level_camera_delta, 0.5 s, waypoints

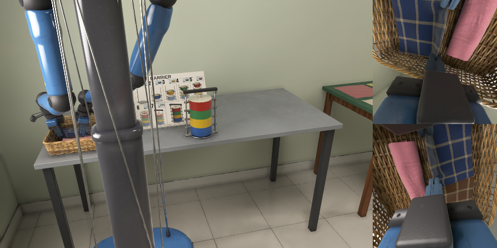R -574 667 1415, -31 92 24, -15 -30 94, 2. L -688 666 1398, 0 95 31, 15 31 -94, 5. Base. Camera 715, -2 42 91, 100 4 0

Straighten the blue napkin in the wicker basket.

R500506498499500500498 L500507498499500500502 B500500500
